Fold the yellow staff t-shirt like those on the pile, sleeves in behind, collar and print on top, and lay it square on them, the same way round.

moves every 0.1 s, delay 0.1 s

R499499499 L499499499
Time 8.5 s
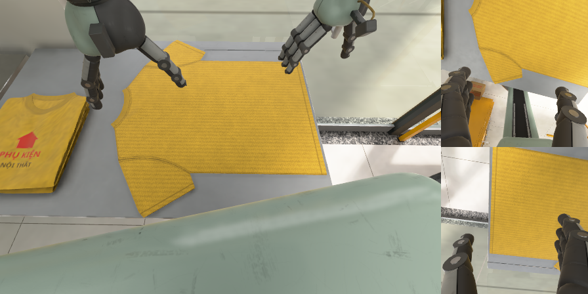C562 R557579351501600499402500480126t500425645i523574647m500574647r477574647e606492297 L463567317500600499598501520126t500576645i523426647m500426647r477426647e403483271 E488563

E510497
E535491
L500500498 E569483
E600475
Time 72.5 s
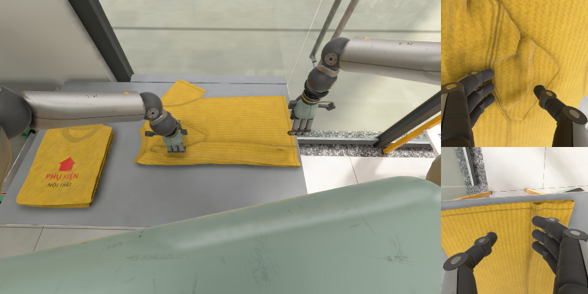C562 R574663362500600500500500400055t500463645i523535647m500535647r477536647e617556314 L457679355500595531500469595062t500540645i523461647m500461646r477461647e402568303 E489562

L499500488
L499499489
L499499491
L500500492
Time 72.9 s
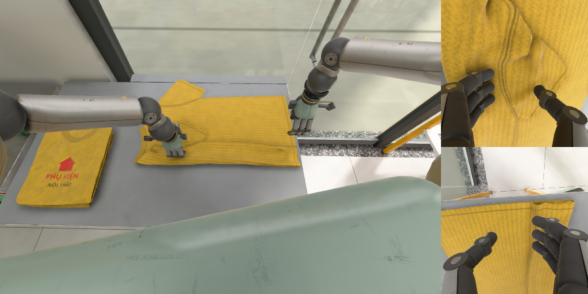C562 R574663362500600500500500400055t500463645i523535647m500535647r477536647e617556314 L457679351500595531500469595062t500540645i523461647m500461646r477461647e400568302 E489562

L500500493
L499499495
L499499497
hold
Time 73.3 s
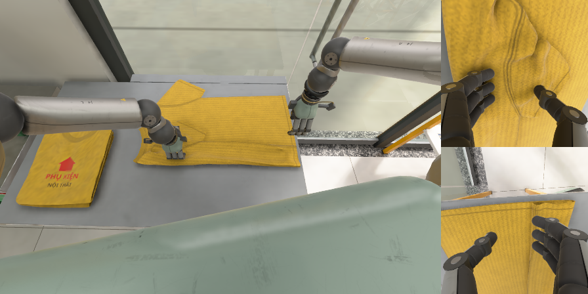C562 R574663362500600500500500400055t500463645i523535647m500535647r477536647e617556314 L457679349500595531500469595062t500540645i523461647m500461646r477461647e399569301 E489562

hold
L499498499499500500500
L498496499t500501500
L497494500498500500500
L496492500497500500500
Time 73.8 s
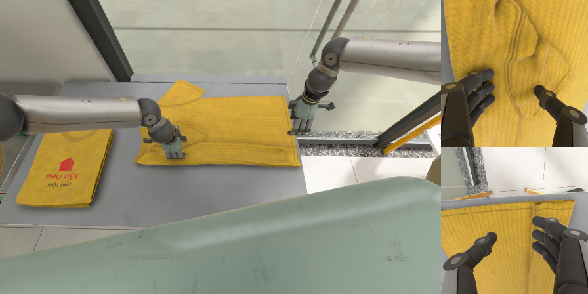C562 R574663362500600500500500400055t500463645i523535647m500535647r477536647e617556314 L456678348500595530500470595062t500540645i523461647m500461646r477461647e399568301 E489562

L495490500496500500500
L493490500495500500500i500499500r500499500
L490490500494500500500
L488490500494500500500
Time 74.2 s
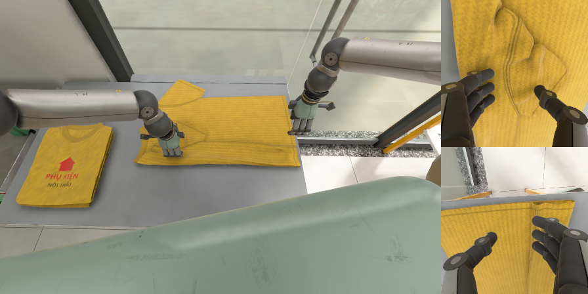C562 R574663362500600500500500400055t500463645i523535647m500535647r477536647e617556314 L454674349500597523500477597062t500541645i523461647m500461646r477461647e398564302 E489562

L486491501494500500500e500490502
L484493501493500500500t500501500m500499500
L482495501493500500500
L479496501493500500500
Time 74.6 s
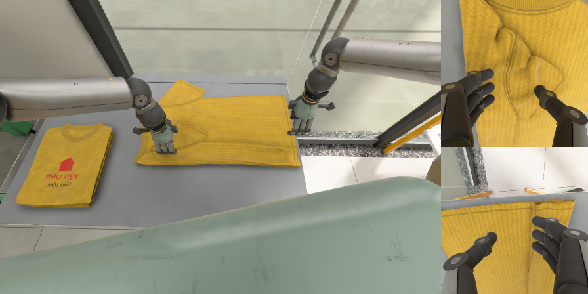C562 R574663362500600500500500400055t500463645i523535647m500535647r477536647e617556314 L449671349500599515500485599063t500541645i523460647m500461646r477460647e397561302 E489562

L478498501494500500500
L477499501494500500500t500501500i500499500m500499500r500499500
L478501501494500500500
L479502501495500500500
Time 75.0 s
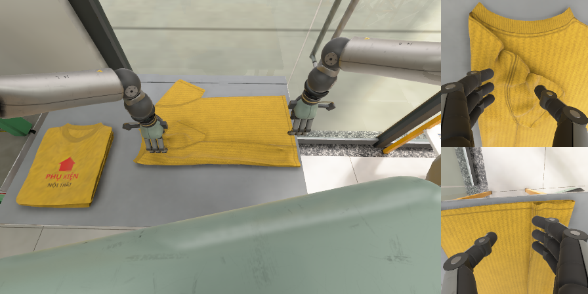C562 R574663362500600500500500400055t500463645i523535647m500535647r477536647e617556314 L439671350500600504500496600064t500541645i523460647m500460646r477460647e396560301 E489562

L481503501496500500500
L483502501497500501500t500501500r500499500
L488501500498500501500
L493501499498500500500
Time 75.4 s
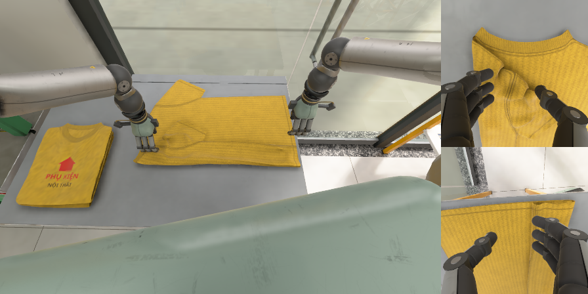C562 R574663362500600500500500400055t500463645i523535647m500535647r477536647e617556314 L432672351500600498500502600065t500542645i523460647m500460646r477460646e396560301 E489562

hold
hold
hold
L499502498t500499500i500501500m500501500r500501500
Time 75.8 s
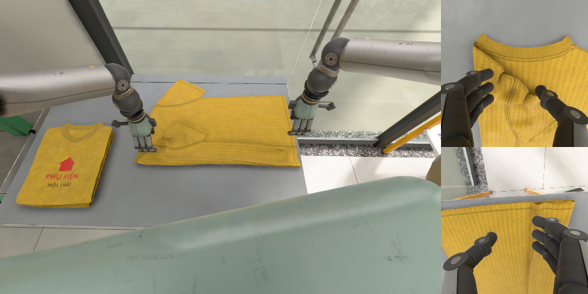C562 R574663362500600500500500400055t500463645i523535647m500535647r477536647e617556314 L430672351500600496500504600065t500542645i523460647m500460646r477459646e396560301 E489562

L499505498t500495499i500502500m500502500r500502500
L499507498t500499500i500501500
L500508497t500496500i500504500m500504500r500504500
L500508497t500495500i500505500m500505500r500505500
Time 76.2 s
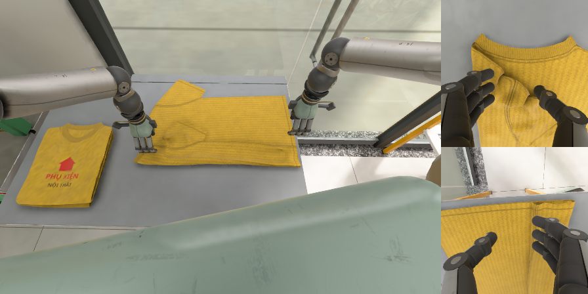C562 R574663362500600500500500400055t500463645i523535647m500535647r477536647e617556314 L430675350500600496500504600061t500540645i523461647m500461646r477461646e396562301 E489562

L499507497i500505500m500505500r500505500
L499506497500500500500t500495500i500505500m500505500r500505500
L499506497t500499500i500501500m500501500r500501500
L499505498t500495499i500503500m500502500r500503500
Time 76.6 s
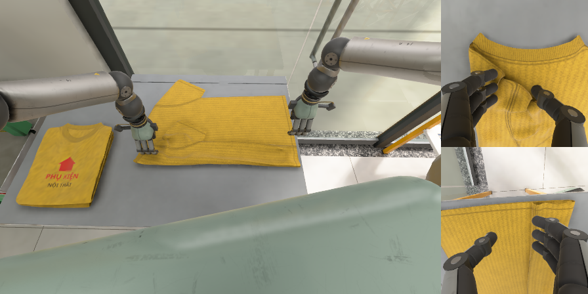C562 R574663362500600500500500400055t500463645i523535647m500535647r477536647e617556314 L430678350500600496500504600051t500535645i523466647m500467646r477466647e397564301 E489562

L499504499t500499500i500501500r500501500
L500505499t500498500
L500506499t500493499i500504499m500504499r500504499
L500506499t500499500i500501500m500501500r500501500
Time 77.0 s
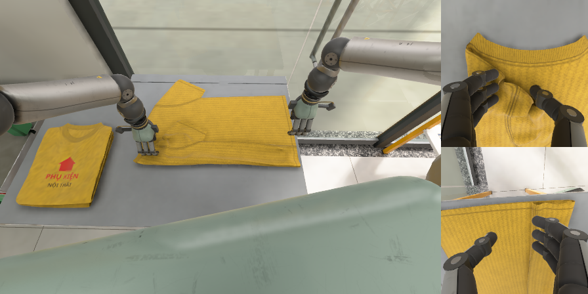C562 R574663362500600500500500400055t500463645i523535647m500535647r477536647e617556314 L430681349500600496500504600046t500532645i523468646m500468646r477468646e398566301 E489562

L500506499t500494499i500504500m500503500r500503500
L499505498t500502501i500500501m500500501r500500501
L499503498
L499502499500500500500t500504501i500499500
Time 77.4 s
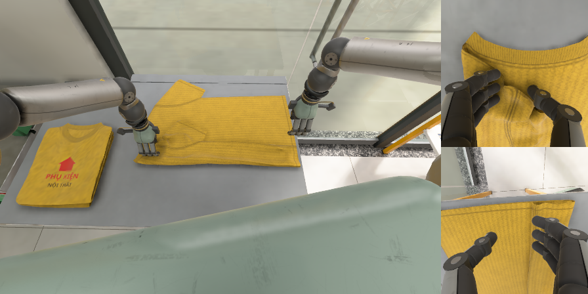C562 R574663362500600500500500400055t500463645i523535647m500535647r477536647e617556314 L430683350500600496500504600043t500530645i523470647m500470646r477469647e399567301 E489562

Lm500499500
Lt500503500
Lm500499500
Lt500504500i500498500m500498500r500499500
L499502497t500505500i500497500m500496500r500497500
L499502496
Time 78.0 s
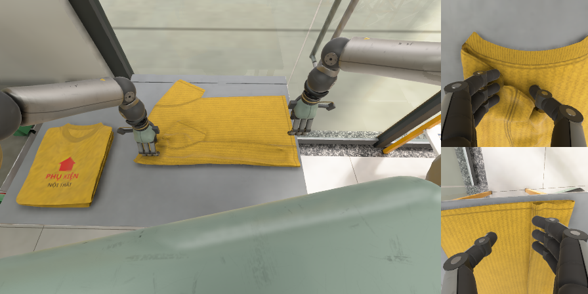C562 R574663362500600500500500400055t500463645i523535647m500535647r477536647e617556314 L430683350500600495500505600046t500533645i523469647m500469646r477469647e399567302 E489562

L499502495t500507500i500494500m500493501r500494500
L499502495t500506500i500496500m500495501
L499502495t500509500i500493500m500491501r500490500
L499502495t500506501i500495500m500493501r500493501
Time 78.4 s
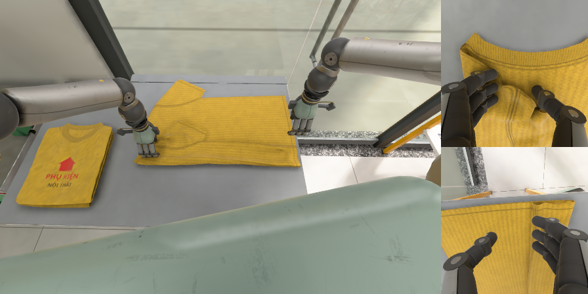C562 R574663362500600500500500400055t500463645i523535647m500535647r477536647e617556314 L430683349500600496500504600054t500538644i523464646m500466646r477465646e398567301 E489562

L499502495t500509501i500492500m500489501r500490501
L499502494t500507500i500494500r500493500
L499502494t500510500i500492500m500488500r500490500
L499502495501500500500i500497500r500493500
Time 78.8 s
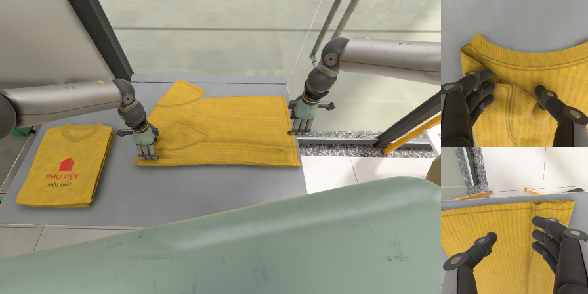C562 R574663362500600500500500400055t500463645i523535647m500535647r477536647e617556314 L430683348500600496500504600066t500543645i523457646m500459647r477458646e397567301 E489562

L499502495t500510499i500498500m500488499r500491499
L499502495t500509499m500490499
L499502495t500509499i500497500m500490499r500492499
L499502495t500508499i500496500m500491499r500493500
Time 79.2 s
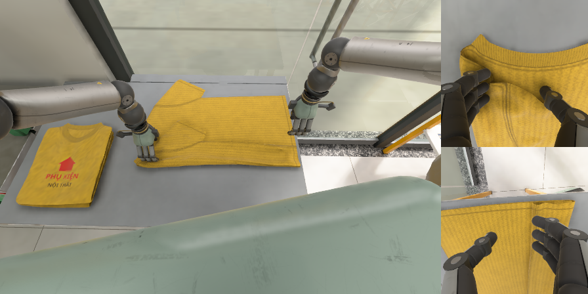C562 R574663362500600500500500400055t500463645i523535647m500535647r477536647e617556314 L430683347500600497500503600082t500550644i523455646m500451646r477452646e396567300 E489562

L499502494t500507500i500494500m500492500r500493500
L499501494i500494500
L499501494t500505500i500493500m500494500r500494500
L499501495t500504500i500494500m500496500
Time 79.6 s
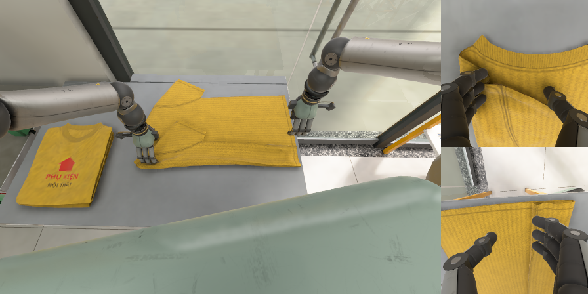C562 R574663362500600500500500400055t500463645i523535647m500535647r477536647e617556314 L430683345500600497500503600094t500556644i523450646m500445646r477446646e395567300 E489562

L499501495t500505500i500493500m500496500r500495501
L499501496501500500500t500503500m500498500
Lm500499500r500498500
L499502497t500493501i500502500m500502501r500502500
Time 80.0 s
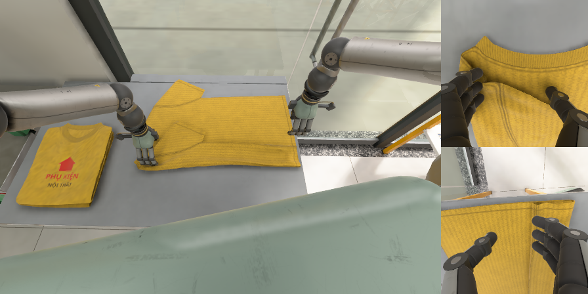C562 R574663362500600500500500400055t500463645i523535647m500535647r477536647e617556314 L430683345500600497500503600100t500559644i523443646m500442646r477443647e395567299 E489562

Lt500487501i500507500m500506501r500506500
Lt500482501i500510501m500509501r500508501
hold
L499502498t500488500r500506501
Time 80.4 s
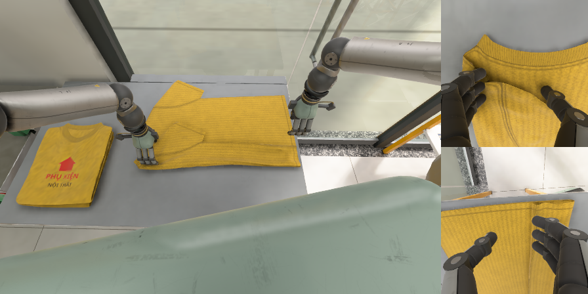C562 R574663363500600500500500400055t500463645i523535647m500535647r477536647e617556314 L430683345500600497500503600082t500547645i523451647m500448647r477448647e394567299 E489562

Lt500493500
Lt500498500i500501500r500503500
Lt500501500m500502500
Lt500502500
hold
Lt500502500
